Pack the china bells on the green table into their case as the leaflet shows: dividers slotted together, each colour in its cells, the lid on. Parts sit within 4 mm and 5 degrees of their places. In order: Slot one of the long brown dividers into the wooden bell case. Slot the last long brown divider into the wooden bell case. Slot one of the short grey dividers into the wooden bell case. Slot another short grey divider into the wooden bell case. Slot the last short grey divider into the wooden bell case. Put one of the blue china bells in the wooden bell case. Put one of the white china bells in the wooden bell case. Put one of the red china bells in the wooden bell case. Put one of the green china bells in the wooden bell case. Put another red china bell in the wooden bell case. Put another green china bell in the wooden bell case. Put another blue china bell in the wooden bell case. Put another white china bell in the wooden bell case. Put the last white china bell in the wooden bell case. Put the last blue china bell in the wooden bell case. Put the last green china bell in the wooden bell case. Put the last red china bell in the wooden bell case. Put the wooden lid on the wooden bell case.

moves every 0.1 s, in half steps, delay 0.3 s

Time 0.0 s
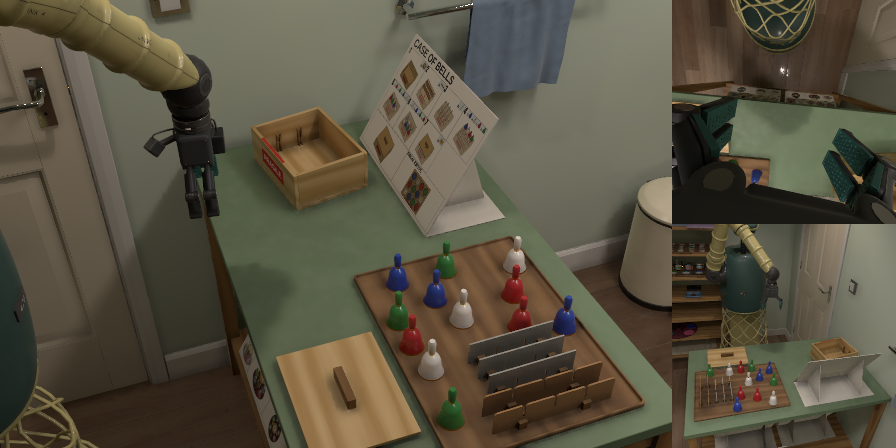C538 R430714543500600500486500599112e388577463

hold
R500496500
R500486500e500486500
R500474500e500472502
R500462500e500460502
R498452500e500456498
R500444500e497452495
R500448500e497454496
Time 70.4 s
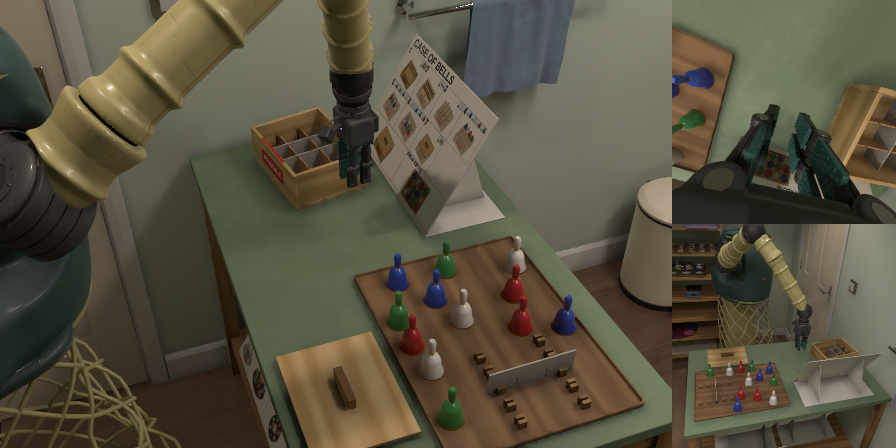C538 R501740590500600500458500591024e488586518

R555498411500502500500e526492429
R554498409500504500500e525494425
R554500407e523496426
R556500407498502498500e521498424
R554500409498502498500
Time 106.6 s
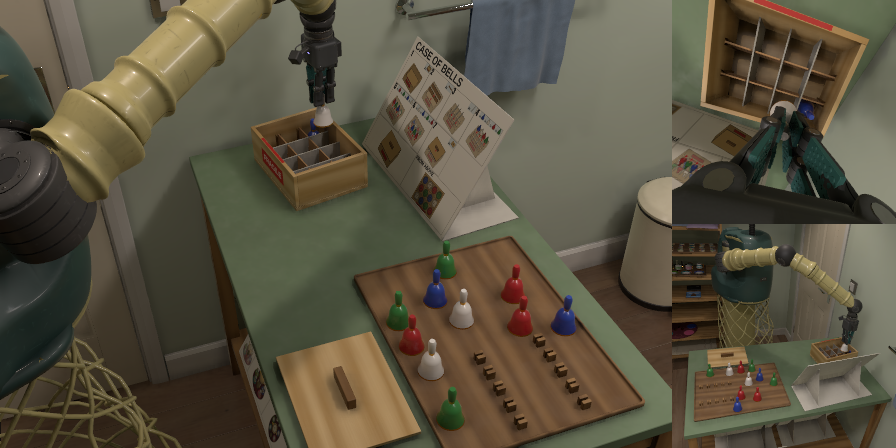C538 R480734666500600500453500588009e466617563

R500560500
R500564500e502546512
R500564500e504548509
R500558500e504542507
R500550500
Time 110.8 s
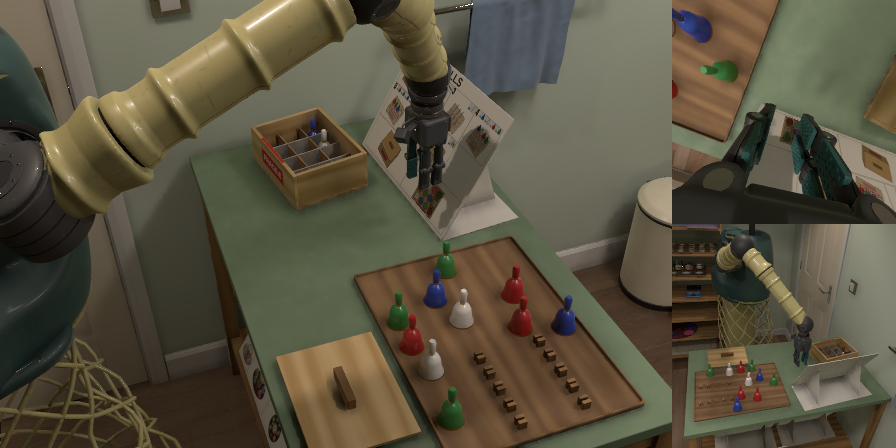C538 R535741592500600500453500588034e502603509

R567502410
R567502408
R565500411e518512431
R564498413500500500503e516514431
R560500418e514514438
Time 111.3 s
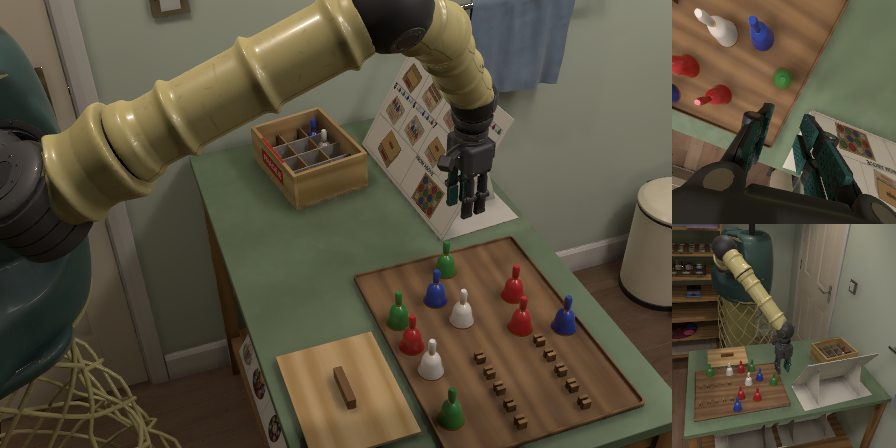C538 R553742567500600500453500588037e509604489

R554500427e511514447
R538500449e507510464
R521500471e504508481
R508498488
hold
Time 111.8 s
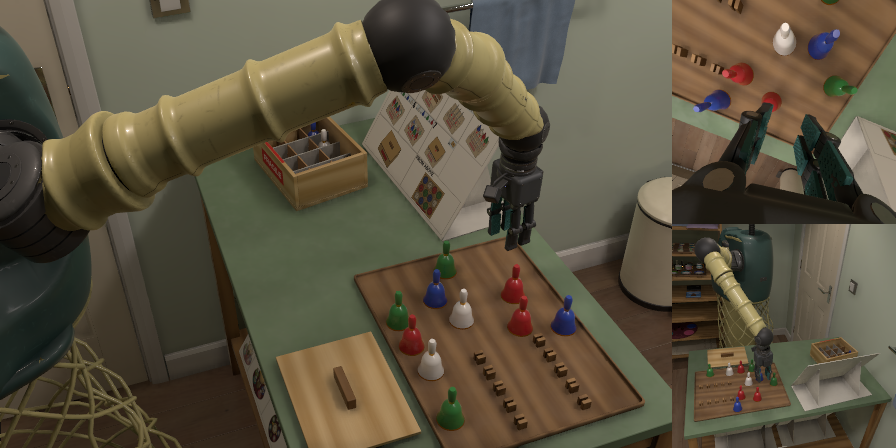C538 R571742543500600501453499588040e514608469

hold
hold
R498500500
hold
hold
R496500503
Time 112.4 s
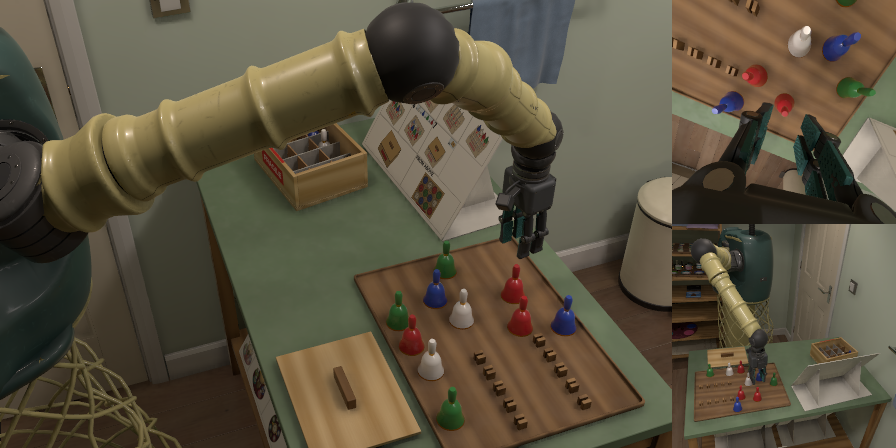C538 R573742540500600500453500588040e514609468

hold
hold
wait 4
R498514500
R498532500
R498554500
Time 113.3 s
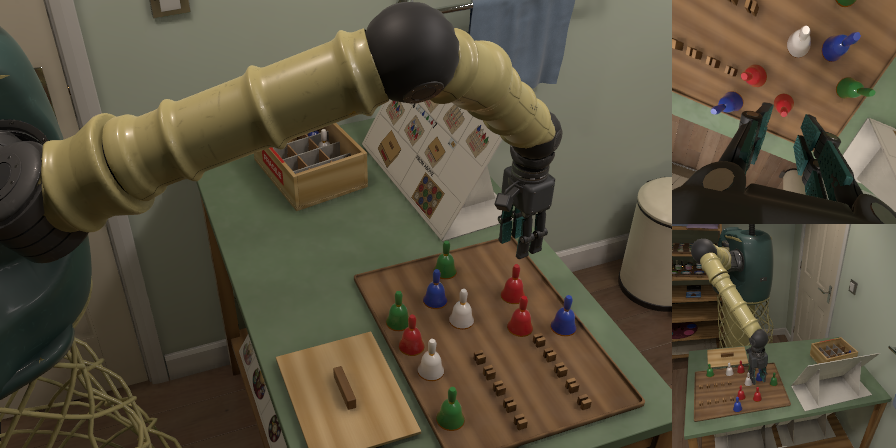C538 R573742541500600500453500588040e514609468

R500568500
R498564500e511540514
R498548500e508532511
R498528500e506520507
R498514500e503510504
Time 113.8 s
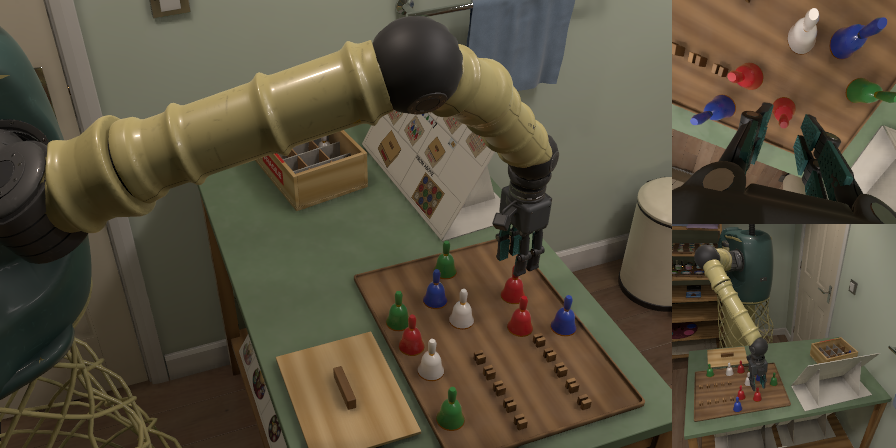C538 R573755541499600500453500588040e516615472

Re500502502
hold
hold
R500498500500500500468
hold
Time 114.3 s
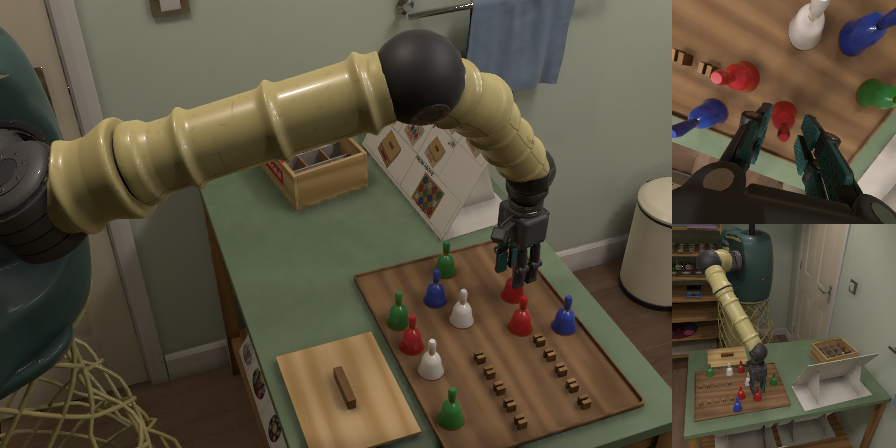C538 R573761541500600500453500588040e517620474

R498500500
hold
hold
hold
R500498500500500498497
hold
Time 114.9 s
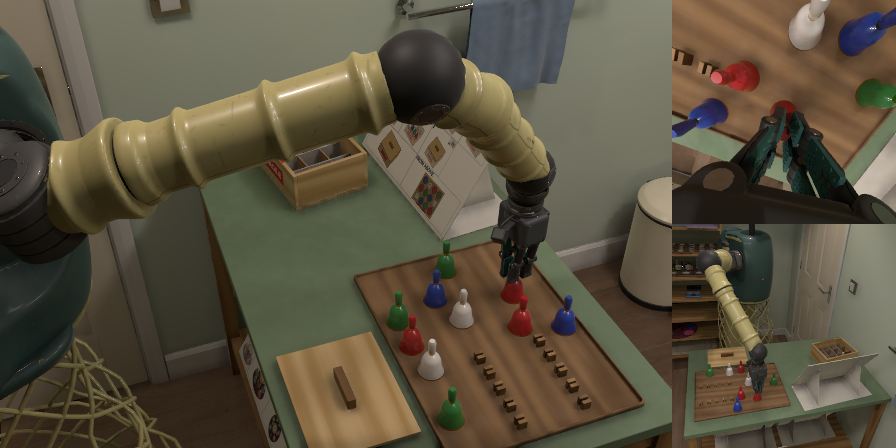C538 R573761541500600500453500588009e517620474

hold
hold
hold
hold
hold
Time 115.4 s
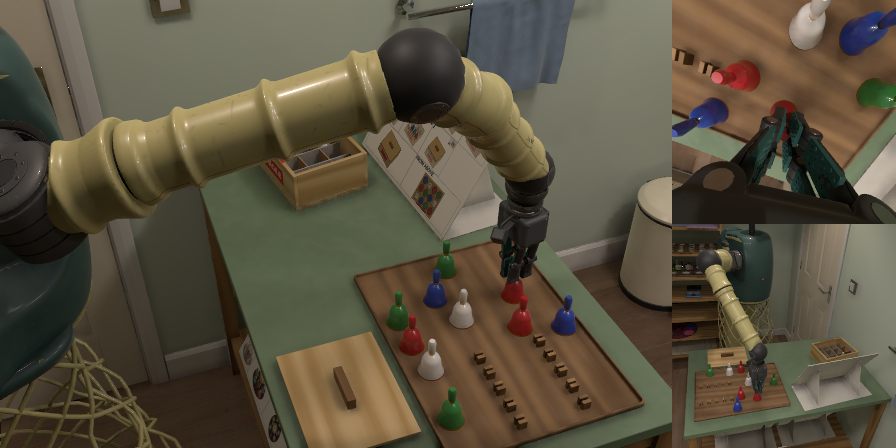C538 R573761540500600500453500588008e517619474

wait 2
R500478500
R498456502
R496426503e489458476
R493406506e484446473
R482402522e481442488
R468412541
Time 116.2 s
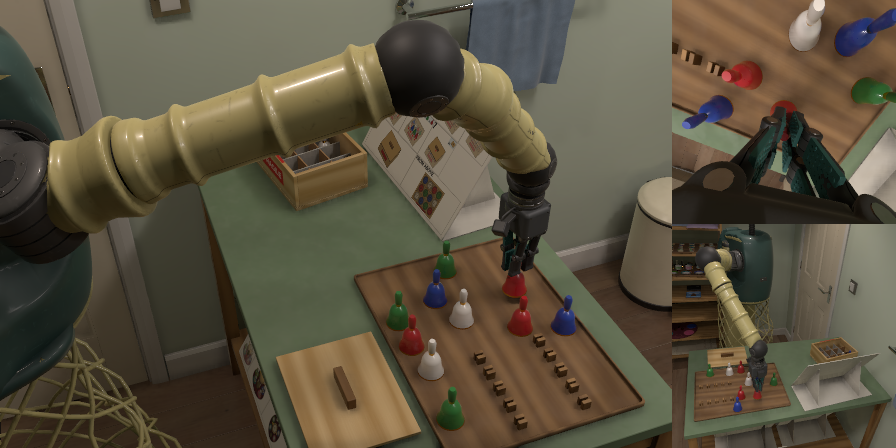C538 R573754541501600500453500588008e516616473

R452436563
R443456577
R436478583e483478557
R434490585e486488558
R434498585500500502500
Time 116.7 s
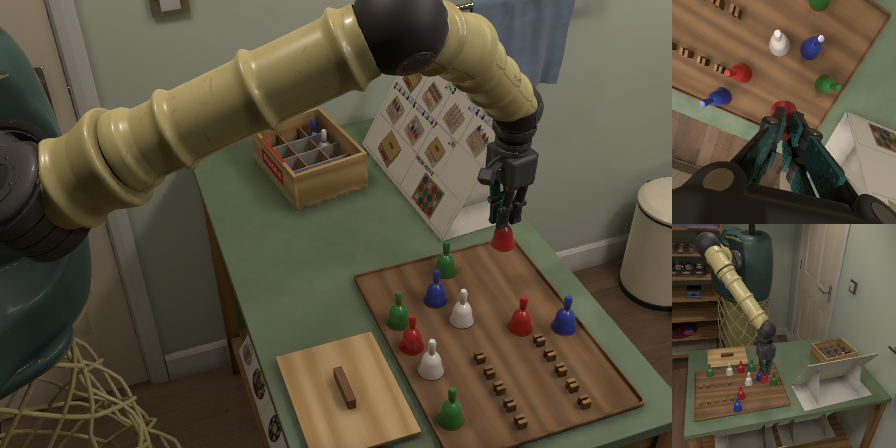C538 R565733551501600500453500588008e511602472

R434498585
R434498585
R432498586e479496568
R434498585e479500566
R434500585e477502566
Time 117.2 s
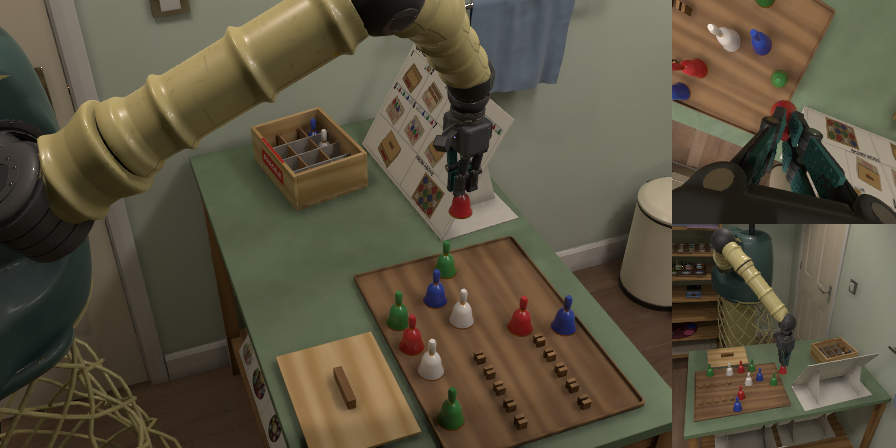C538 R548731573500600500453500588008e506597489

R434500585e475502567
R434498585e472502569
R436498585e471504567
R432498586e469508568
R432500586e467508566
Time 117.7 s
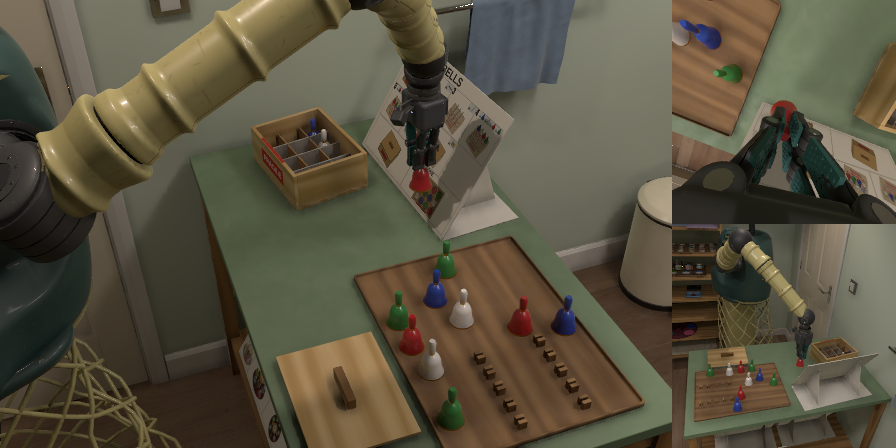C538 R530731597500600500453500588008e499596508

R434500583e465510567
R434498583e465512565
R434498583e463516565
R434500585e462520563
R436500585
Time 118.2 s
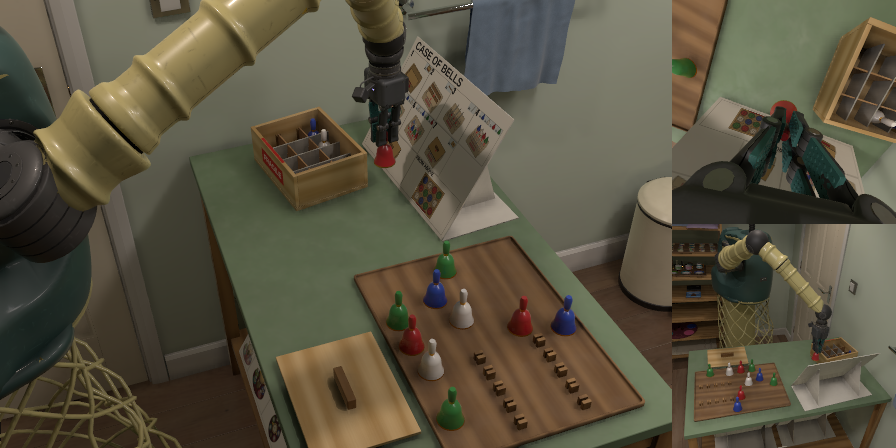C538 R512731620500600500453500588008e491598527

R436504585
R435508581
R445512569e466530552
R456512554e476530540
R474508534
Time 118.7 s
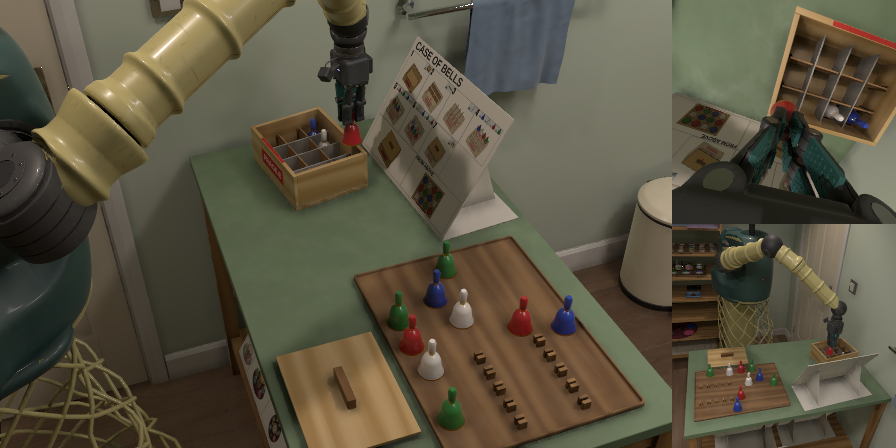C538 R495732643500600500453500588008e479604544

R487502517
R495500505
hold
hold
hold
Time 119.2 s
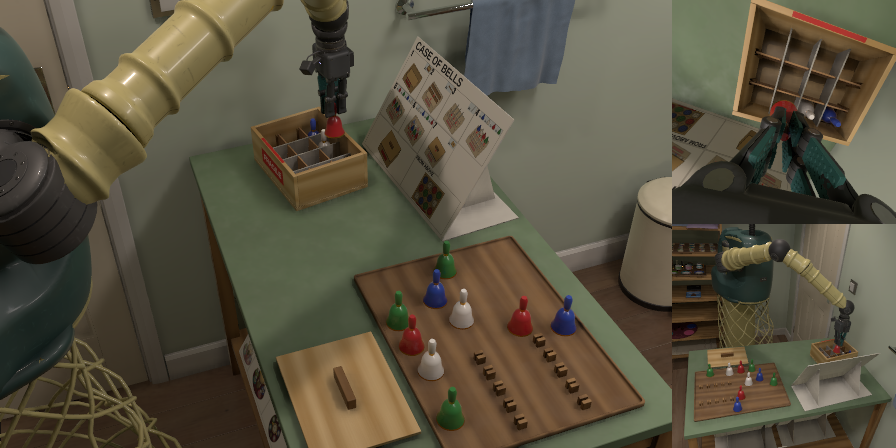C538 R486734653500600500453500588008e473610554

hold
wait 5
R500516500
R500536500
R498552500
R500558502
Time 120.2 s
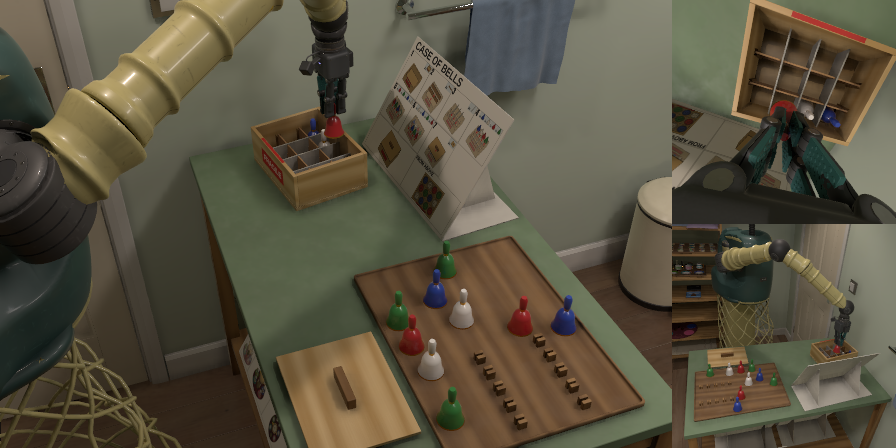C538 R487734653500600500453500588008e473610554

R500564500
R500564500e505546513
R498560498e506544511
R500550500
R500532500
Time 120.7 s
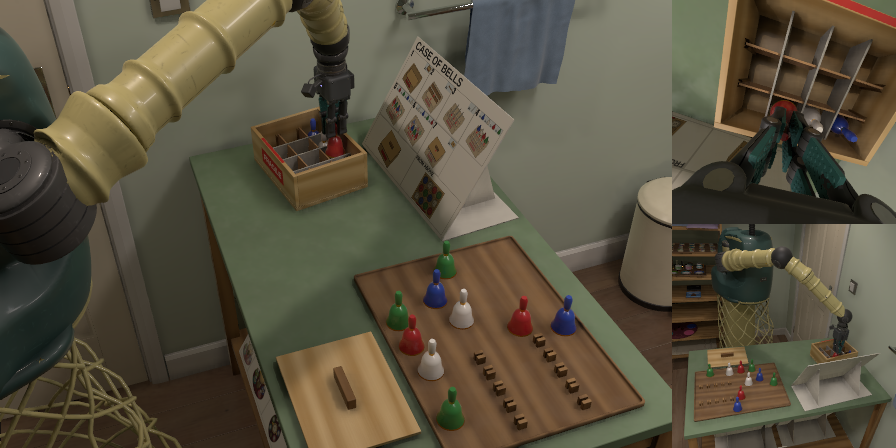C538 R487751653500600500453500588008e473621558

R498518500
R498506500
hold
hold
R500504498500500500512
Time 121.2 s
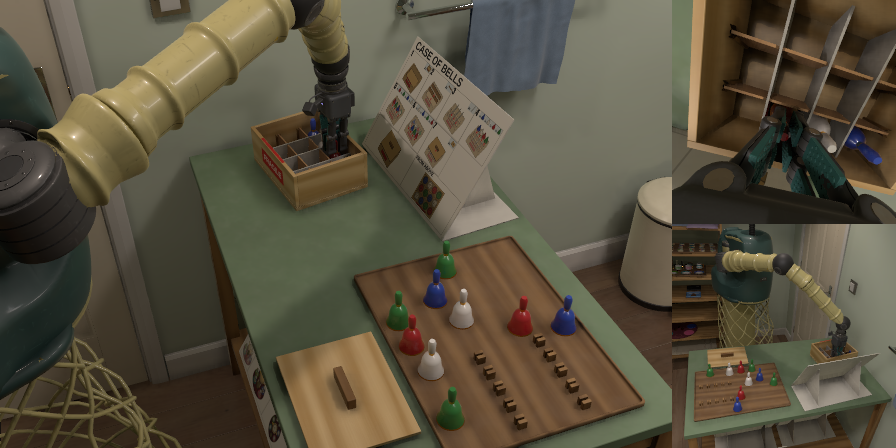C538 R487759653500600500453500588008e473627560

hold
hold
R500498500
hold
hold
hold
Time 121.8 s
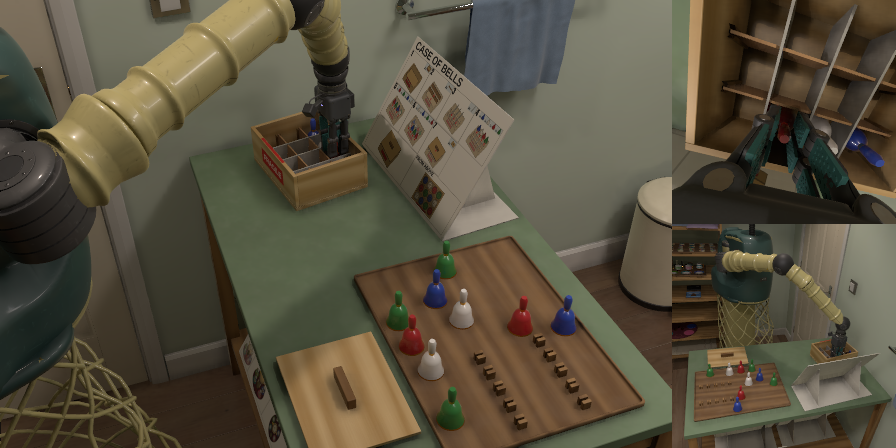C538 R487760653500600500453500588020e473627560

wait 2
R500480500
R500460500
R500438500
R501430496
R515436474e515448466
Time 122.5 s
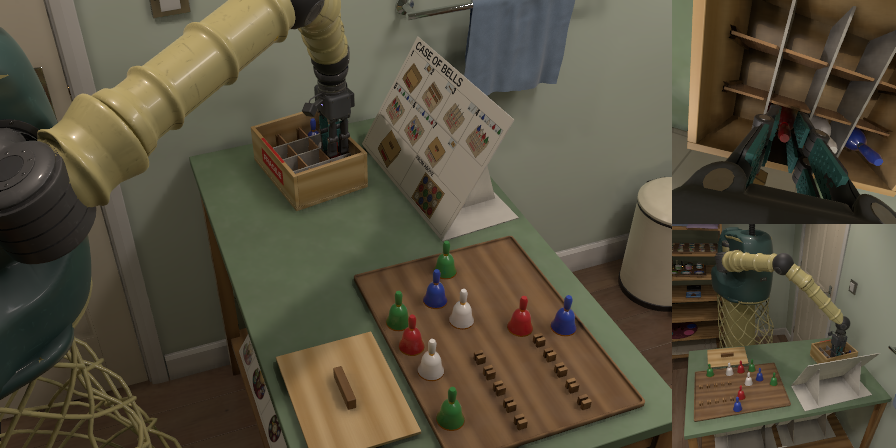C538 R487758653500600500453500588020e473626560

R530454449498500500503
R544474425
R551486414500500502505
R552494409e548468435
R553498411e544474436
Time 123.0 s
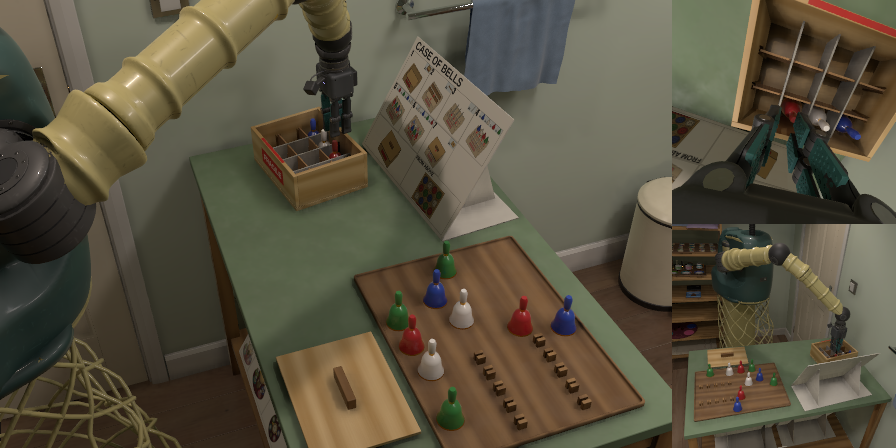C538 R490743648501600500453500588020e476613553

R554500409e540476436
R552502409498500500504e538480437
R552500409e536480437
R551500412e534482436
R553500411500500498503e531482434
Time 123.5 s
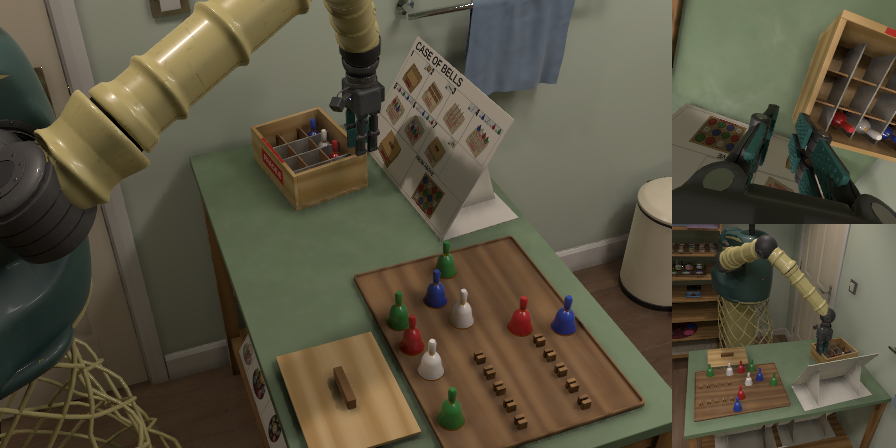C538 R504741624500600501453499588025e487603536

R552500409498500500505
R552500409498500500500
R553502411
R553500411e528492429
R551500410500500500504e529496424
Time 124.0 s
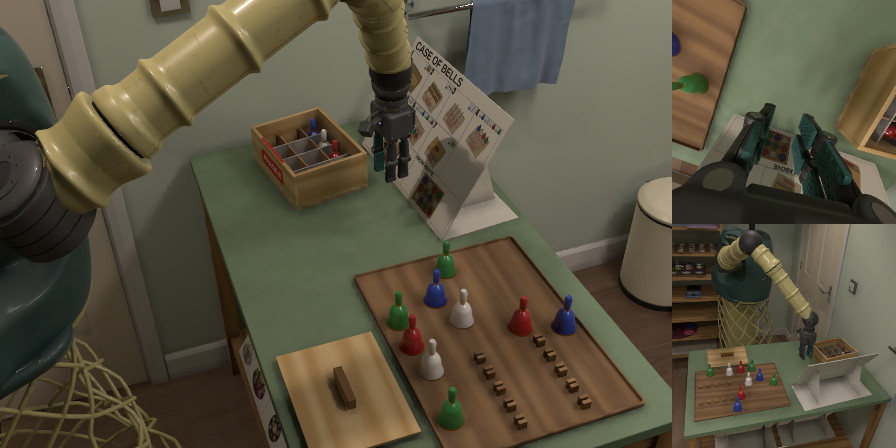C538 R518741599500600500453500588034e496598518

R554500409e525496425
R551500412e522500430
R545500421e517500437
R537500435e514500448
R525500456e508500468
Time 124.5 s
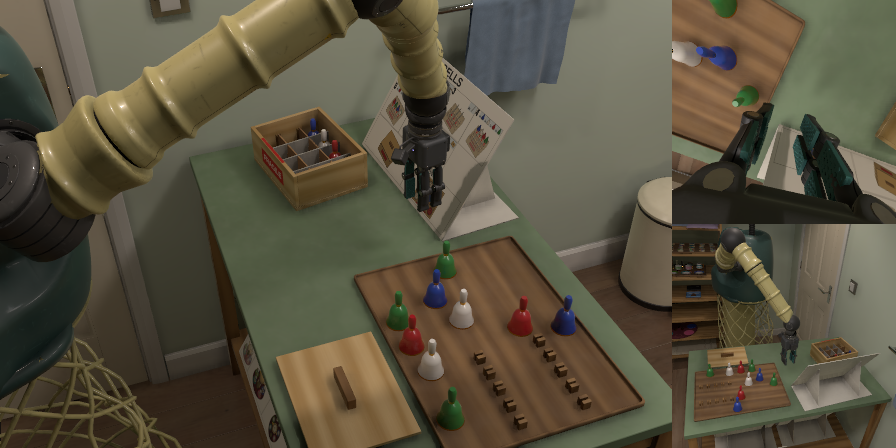C538 R532742575500600501453499588038e503596498

R514500477e505502483
R504500491
hold
hold
hold
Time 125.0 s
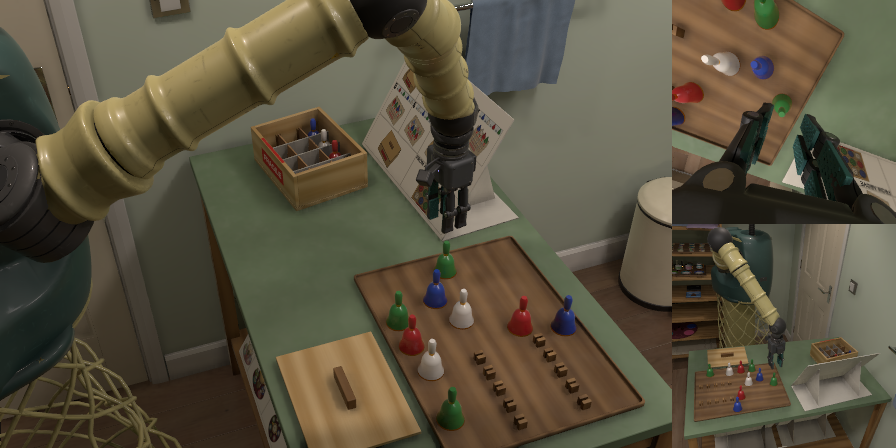C538 R541742560500600501453499588038e507596485

hold
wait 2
R500514500
R500532502
R500556502
R502568502e514544526
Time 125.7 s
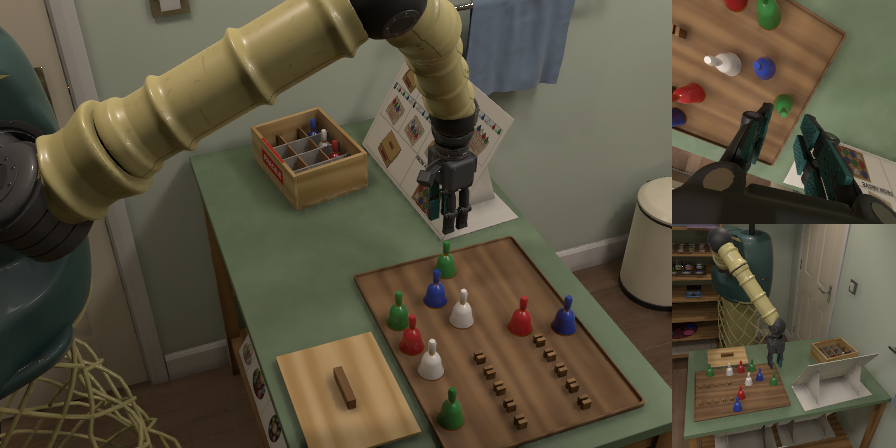C538 R541742559500600500453500588038e507596485

R502564500e515544521
R500548500e510532516
R498528500e504518511
R498514500e502510508
R498504500e501504504
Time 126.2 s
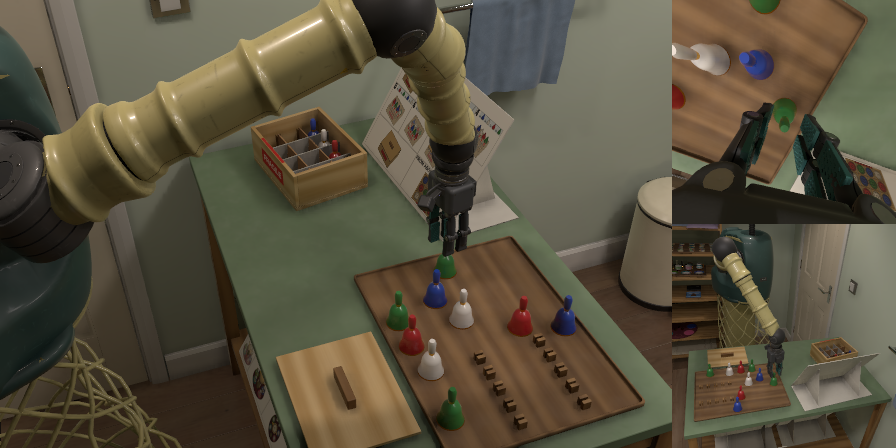C538 R542757560500600500453500588038e510605491

Re500500500
hold
R500500500500500500470
hold
hold
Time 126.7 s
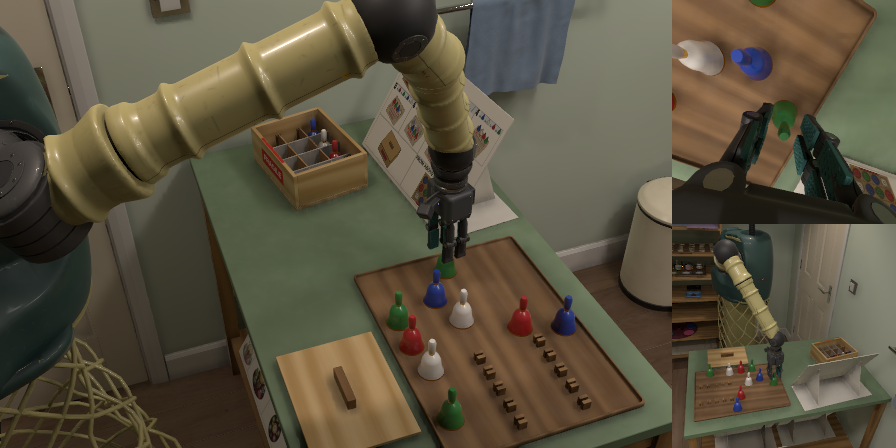C538 R542760560500600500453500588038e510608493

R498498500
hold
R500498500500500500497
hold
hold
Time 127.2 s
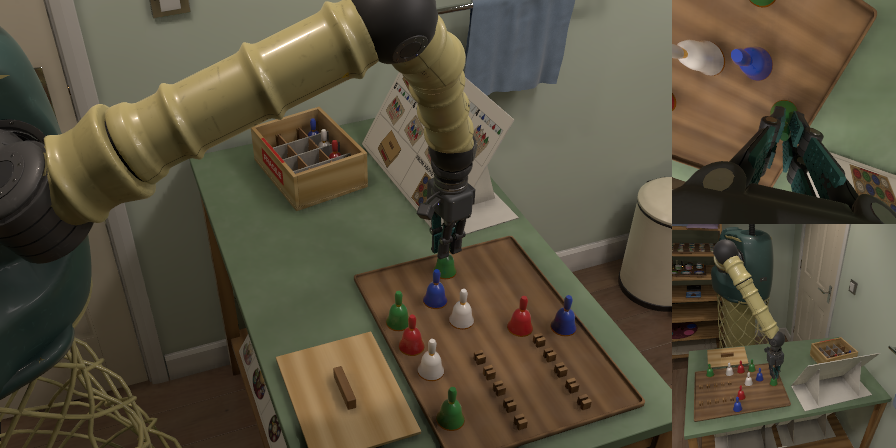C538 R542761560500600500453500588009e510608492

hold
R498480500
R498456500
R498426502e487454476
R495408505e482446471
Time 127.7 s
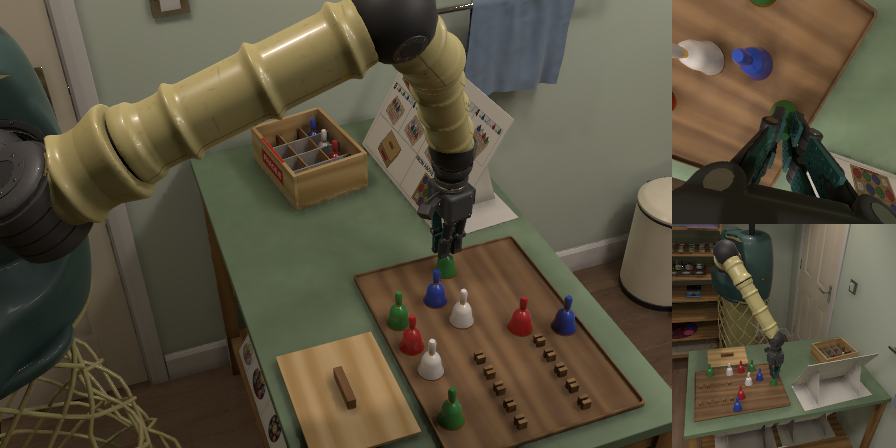C538 R542760560500600500453500588008e510608492

R485404524e478444482
R473414545e474452503
R461436567e474464532
R451460580498500500500e474480552
R447478589e475490565
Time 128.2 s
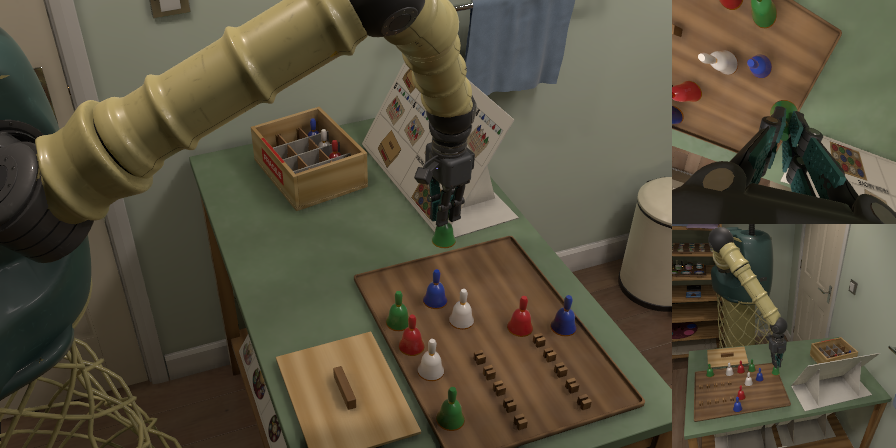C538 R540739563500600501453499588008e506596487

R444490592e476500570
R444496592e476504572
R446498591e476506570
R443500590e474510571
R445500589e472512569
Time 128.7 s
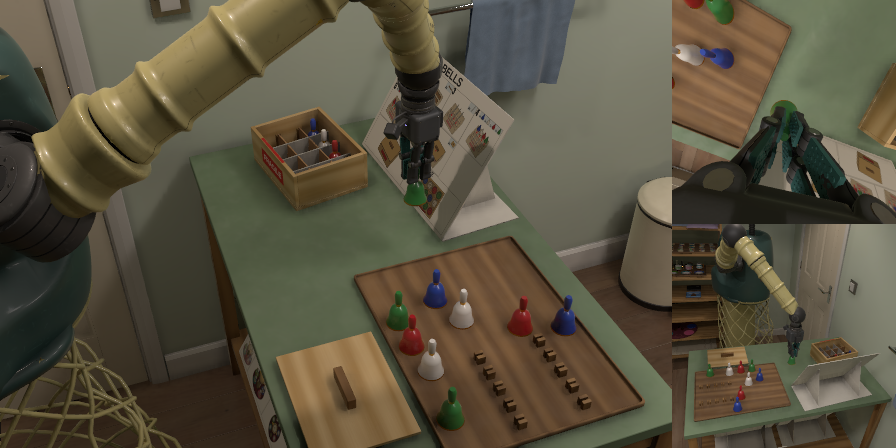C538 R526731585500600500453500588008e499591501

R446498591e470514570
R446498591e469516568
R446500591e469518566
R445502589e467520566
R445504589e465524567
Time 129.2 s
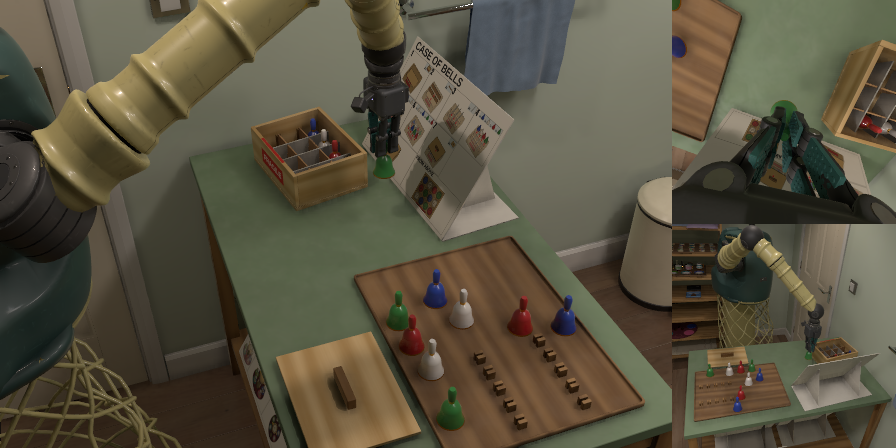C538 R512731610500600499453501588008e491593521

R447508587e465530567
R454512573e471530555
R465510556
R479506535
R488504519
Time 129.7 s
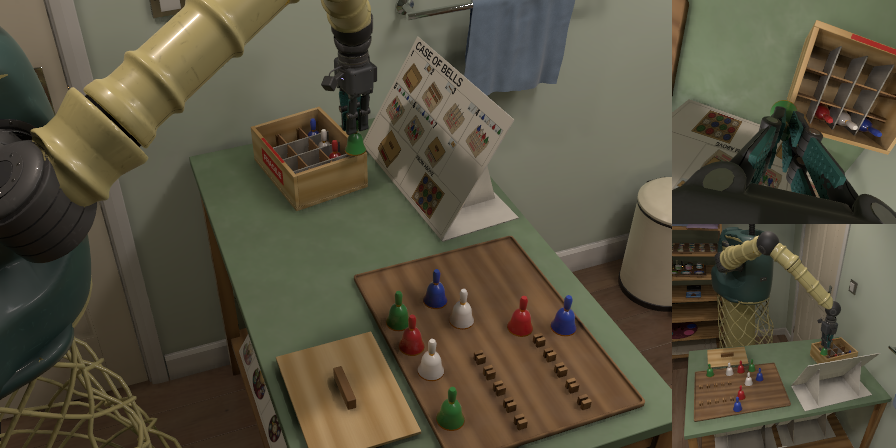C538 R496733635500600499453501588008e481602542

hold
hold
hold
hold
hold
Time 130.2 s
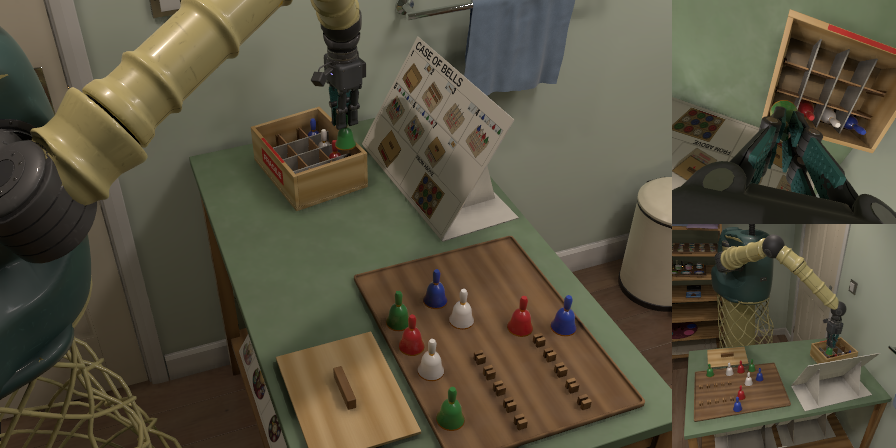C538 R493734641500600500453500588008e478604546

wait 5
R500516500
R500536498
R498552498
R498560500
R500564500e507546515
R500564500
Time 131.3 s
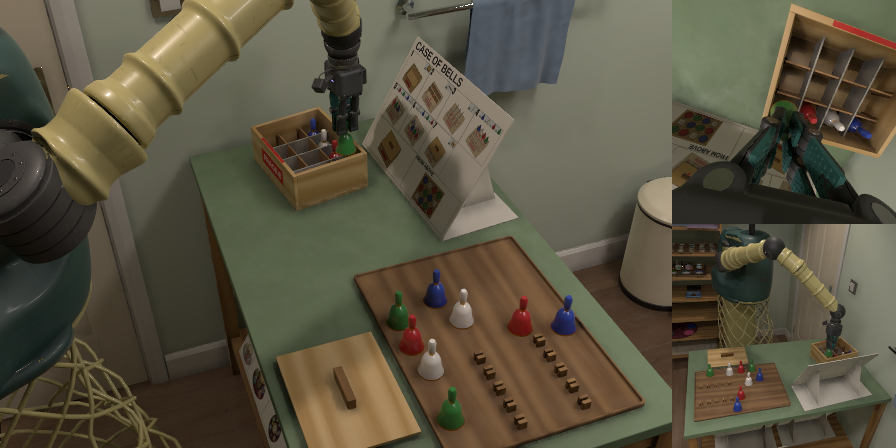C538 R493739640500600500453500588008e478606547

R500558500
R500548500
R498532500
R498518500
hold
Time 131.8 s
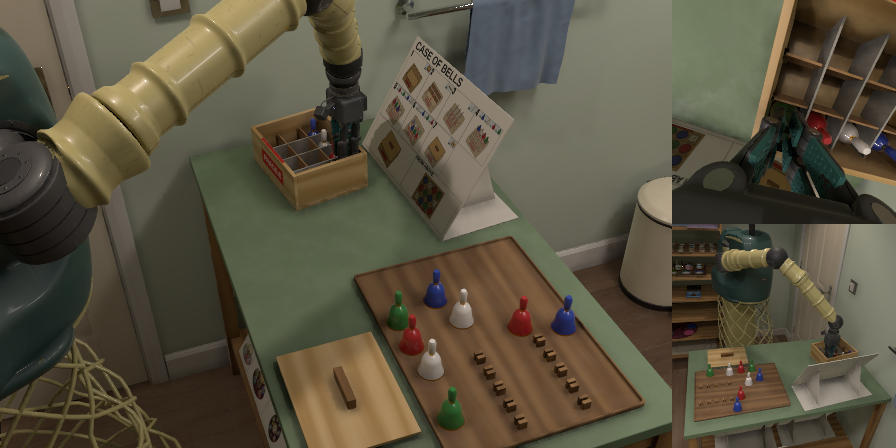C538 R493756640500600500453500588008e479617552

R500502498
hold
hold
R500502498500500500512
hold
hold
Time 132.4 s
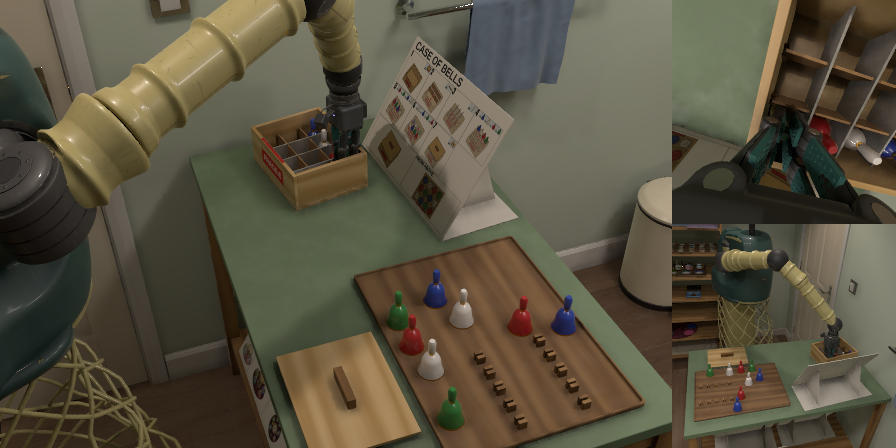C538 R493759641500600500453500588008e479621553

hold
hold
hold
R500482498
R500460498
R502436498e504458481
